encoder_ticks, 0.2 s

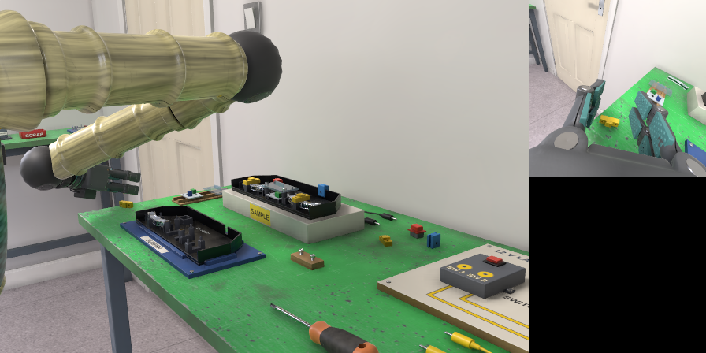R joints 90 -12 66 118 12 94 115, 490 375 62, 82 46 -34, 49 -87 0, 52. Torso joints 590. Camera 107 -867 350, 52 83 -22, 84 -54 -4
3077,1915,2793,3394,2180,3115,3353,52,590

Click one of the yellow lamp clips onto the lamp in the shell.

3065,1909,2782,3385,2170,3118,3358,50,590
